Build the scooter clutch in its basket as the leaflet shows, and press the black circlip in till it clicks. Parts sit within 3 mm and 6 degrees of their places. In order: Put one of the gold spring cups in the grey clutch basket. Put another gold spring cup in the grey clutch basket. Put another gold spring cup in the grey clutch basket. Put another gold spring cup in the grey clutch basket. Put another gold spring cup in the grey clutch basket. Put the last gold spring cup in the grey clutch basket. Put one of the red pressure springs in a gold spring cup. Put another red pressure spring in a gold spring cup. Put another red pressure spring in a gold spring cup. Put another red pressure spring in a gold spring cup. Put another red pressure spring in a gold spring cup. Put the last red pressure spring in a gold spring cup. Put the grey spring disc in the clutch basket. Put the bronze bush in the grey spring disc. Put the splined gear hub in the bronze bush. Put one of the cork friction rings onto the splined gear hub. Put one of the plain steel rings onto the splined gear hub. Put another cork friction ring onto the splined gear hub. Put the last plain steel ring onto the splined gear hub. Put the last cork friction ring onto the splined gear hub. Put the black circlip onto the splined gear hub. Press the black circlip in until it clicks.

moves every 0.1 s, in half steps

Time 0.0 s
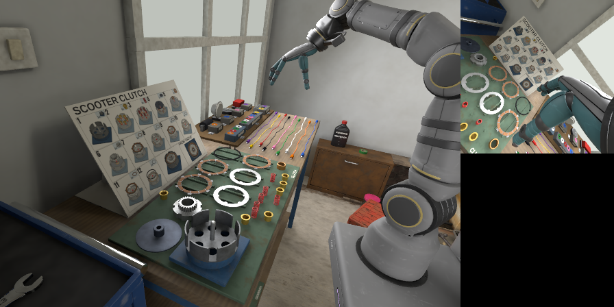C527 R548533434500600500404500527080t513490603i518589604m503590605e602509361

R498500501
B497497494
B488491479
B478483461
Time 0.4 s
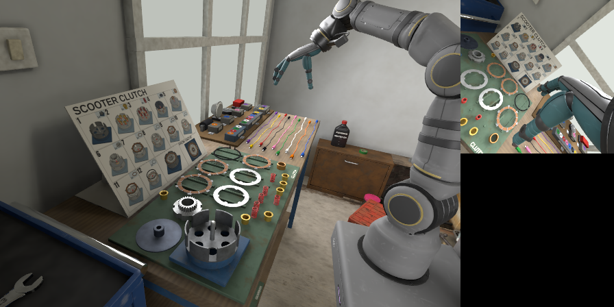C527 R554534438500600500405500530080t513490603i518589604m503590605e605509362

B471479449
B471478448
B476482457
B486489475
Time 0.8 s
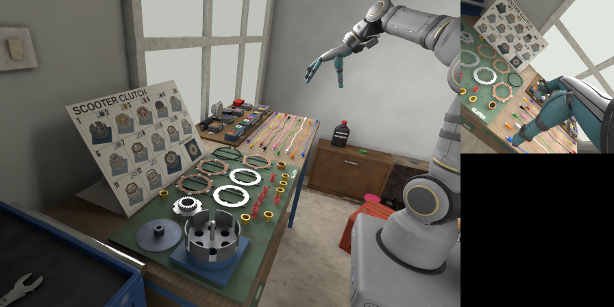C527 R581533451500600500410500543080t513490603i518589604m503590605e620509369

hold
hold
hold
hold
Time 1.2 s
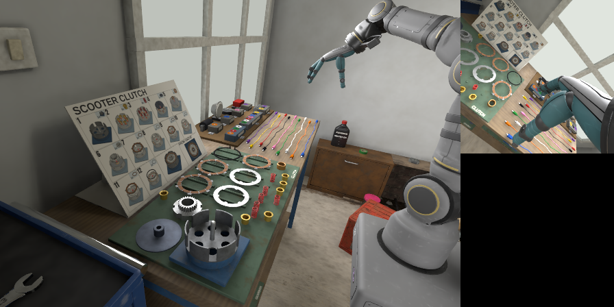C527 R581533451500600500410500543080t513490603i518589604m503590605e622509369

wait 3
Rm500499500
Ri498500500m500484499
Ri496500500m500463488
Ri496500500m501452468
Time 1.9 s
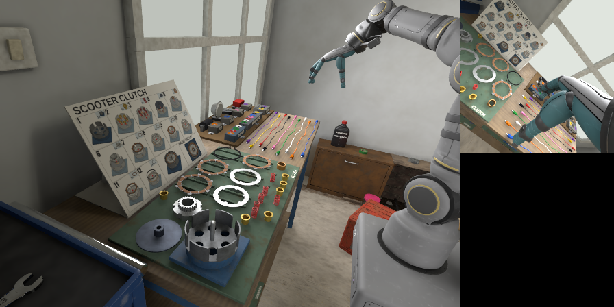C527 R581533451500600500410500543079t513490603i516589604m503574604e622509369

Ri497500500m502462462
Rm502482471
hold
Rm500498494
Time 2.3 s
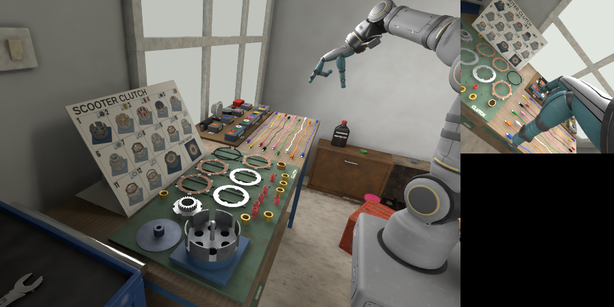C527 R581533451500600500410500543061t513489603i513589604m505537567e622509369

Rm500500496
R491512488500494500500t500506501i499495501m500500497
R476530467502484499500t500511501i499489501
R461554442504472501500t500512501i500488501
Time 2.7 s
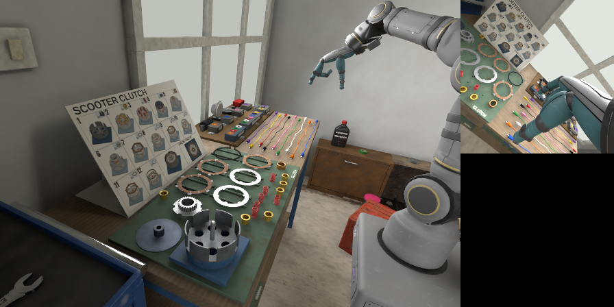C527 R580535450500600500409500541053t513494604i513584605m505537563e622509368

R449572421506464500500t500513500i500487500
R442584408506456500500t500512500i500488500
R438588403506454500500t500512500i500488500
R436592402506452500500t500507500i500495500
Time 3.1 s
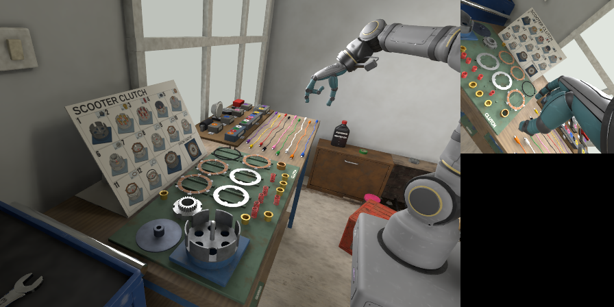C527 R572547437499600504402498521031t513509605i513568605m505537563e625509360

R436592402506452500500t501521497i502481497m500500498
R435592400507450502500t500502500i500497500m500500499
R435592400507450502500t500501500
R437592399507450502500m500500501
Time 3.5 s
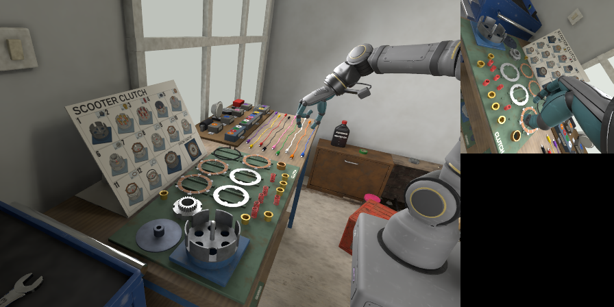C527 R562561421497600508400497494018t513518604i513560605m505537562e628509355

R437592399506452500500
R438592401506452500500
R438592401506452500500
R436592402506452500500
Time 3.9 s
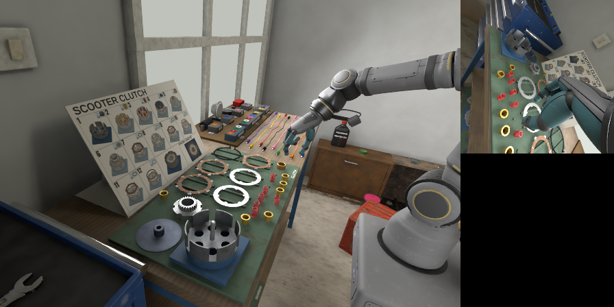C527 R552576405494599510405498468021t513516604i513563605m505537562e628509355

R436592402507452502500
R438590401507452502500
R438590403507452502500
R445582412506456500500
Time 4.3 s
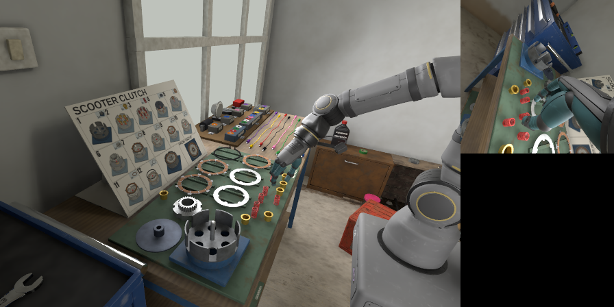C527 R542590390491599512417499445021t513516604i513563605m505537562e623509361

R452570424504464501500
R467548447502476501500
R481528470
hold
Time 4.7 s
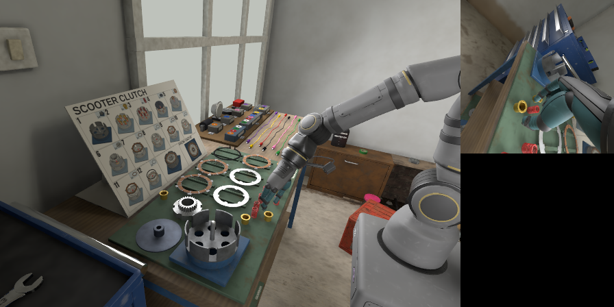C527 R536599380489599513426500433021t513516604i513563605m505537562e616509365

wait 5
R499498502
hold
hold
hold
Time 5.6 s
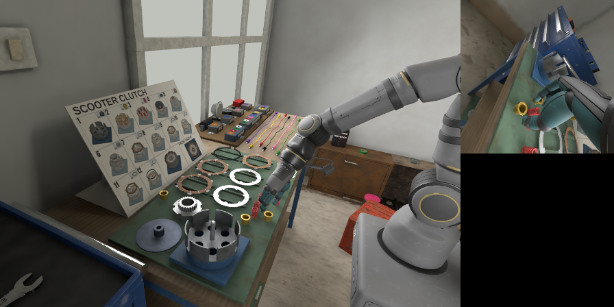C527 R535600379488598513427500432021t513516604i513563605m505537562e616509366

R500510500
R501522496
R503532495
R501536498t500503500i500498500
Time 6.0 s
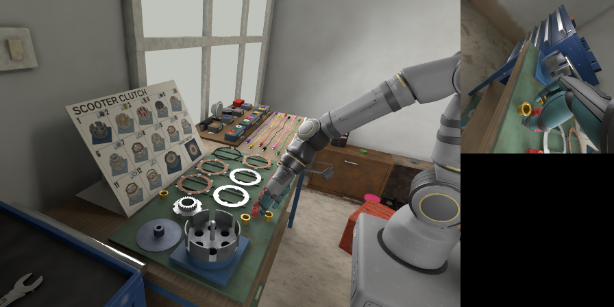C527 R535603379488599512427500432021t513516604i513563605m505537562e615509366

R500530500t500505500i500495500
R500522500t500505500
R501512502t500505500i500495500
Rt500504500i500495500
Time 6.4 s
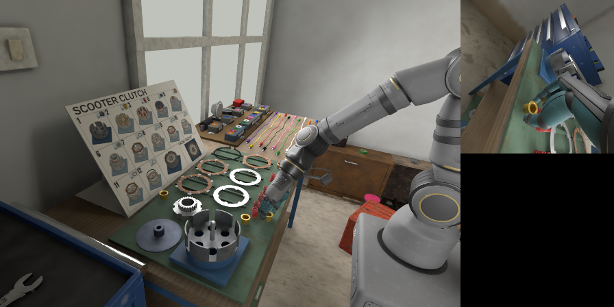C527 R535606379488598513427500432013t513521604i513558605m505537562e613510368

Rt500504500i500495500
Rt500504500i500495500
Rt500504500i500495500
Rt500502499i500497499
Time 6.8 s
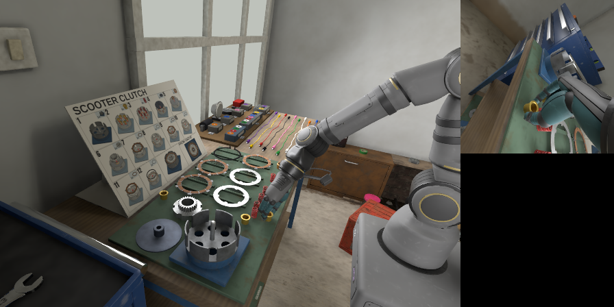C527 R535607379488598513427500432009t513524605i513554606m505537562e613510368

Rt500506498i501493498m500500498
R498496501t501510497i502490497m500500497
R498478501
R498458499500498500500t501510497i502490497m500500497
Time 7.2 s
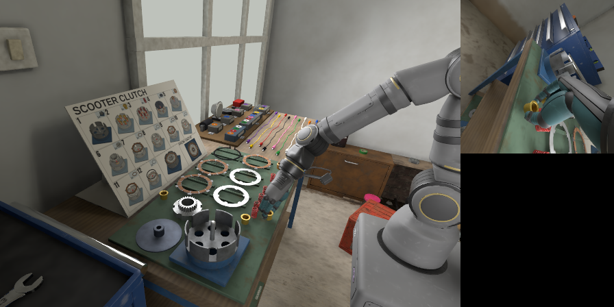C527 R535606379488599512427500432007t513525604i514552605m505537560e613510368

R488440495500496500500i501491497m500500497
R473432487501492502500
R449434474501486502500m500500497
R427440460501482504500
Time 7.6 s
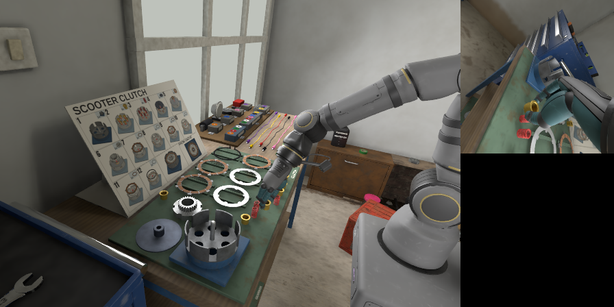C527 R531595376487598512430500428007t513525604i513552605m506537556e616509365

R403450448499476504500
R387458438500474506500m500500498
R376466432498470507500
R373472429500470506500
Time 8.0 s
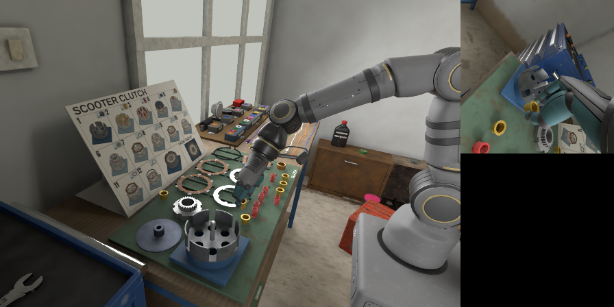C527 R516589368483598510440498420007t513525604i513552605m506537555e607511370

R380482431500472506500m500501498
R390492439500476506500
R412510450500480506500
R432528463499484504500
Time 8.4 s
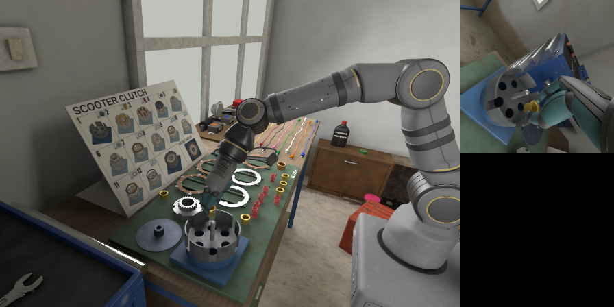C527 R497588357479598507453497412007t513525604i513552605m506538553e592517373

R456544477
R476554488
R490542494
R498526499
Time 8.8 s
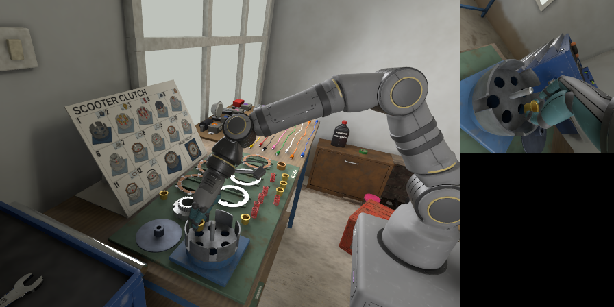C527 R492595354479597507455496411007t513525604i513552605m506538553e585522375

hold
hold
hold
hold
R502502501498500501500
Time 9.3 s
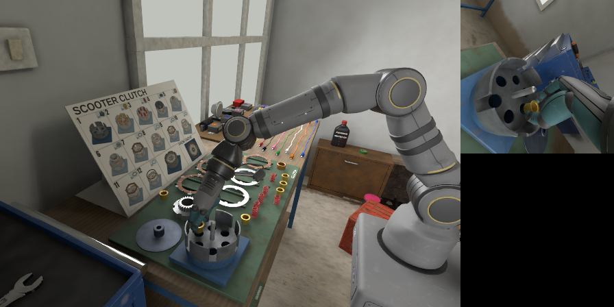C527 R492596354478597507455496411007t513525604i513552605m506538553e585522375

R502506501496500501500
R502510501
R501510502496500501500
R501508502
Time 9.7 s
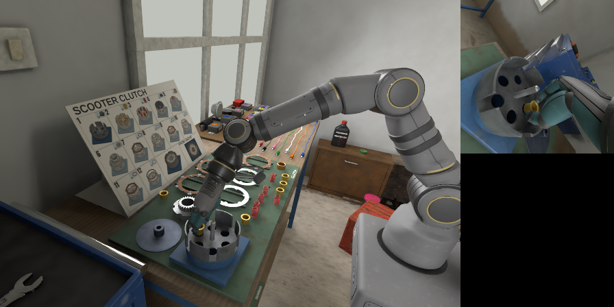C527 R493597354478597505455494411007t513525604i513552605m506538553e584523376

R501506502
hold
hold
hold
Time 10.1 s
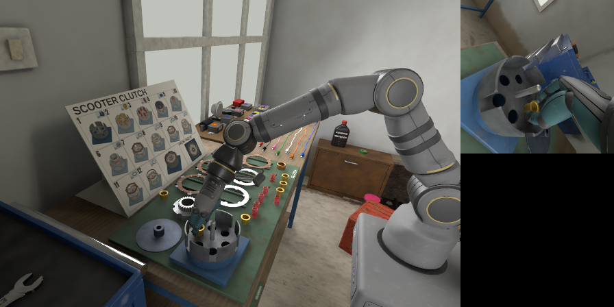C527 R493598354478597504455494411007t513525604i513552605m506538553e584523376

R500500500
R502500499
hold
R502500499
